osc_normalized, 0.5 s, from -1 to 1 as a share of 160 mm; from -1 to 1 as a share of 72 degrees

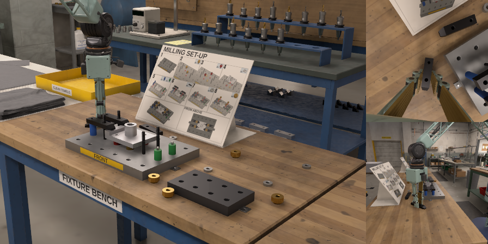R 934 293 876, 0 0 -100, -65 -76 0, 28. Camera -124 -1056 1436, 70 63 -32, 67 -74 1

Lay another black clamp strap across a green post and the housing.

[0.000, -0.002, 0.087, 0.000, 0.000, 0.000, 1.00]
